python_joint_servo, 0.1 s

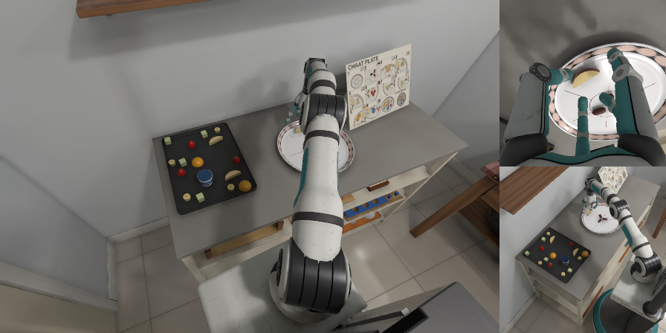R joints 36 68 41 0 71 147, 660 -429 913, 0 0 -100, -100 5 0, 49, tips 0 -39 146, 68 -22 154, 23 31 146, -11 16 146, -69 -22 154. Torso joints 700. Base. Camera 11 152 1640, 55 -26 -79, -43 -90 0
arm.servo_j([0.622, 1.188, 0.718, 0.003, 1.237, 2.573])
arm.gripper.move(0.049)
arm.move_thumb(0.000, -0.039, 0.146)
arm.move_index(0.068, -0.022, 0.154)
arm.move_middle(0.023, 0.031, 0.146)
arm.move_ring(-0.011, 0.016, 0.146)
arm.move_little(-0.069, -0.022, 0.154)
torso.move(0.700)
base.move(0.000, 0.000, 0.000)

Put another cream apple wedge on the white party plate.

arm.servo_j([0.614, 1.166, 0.742, 0.003, 1.237, 2.537])
arm.move_index(0.053, -0.017, 0.156)
arm.move_middle(0.022, 0.031, 0.146)
arm.move_ring(-0.012, 0.016, 0.146)
arm.move_little(-0.054, -0.017, 0.156)
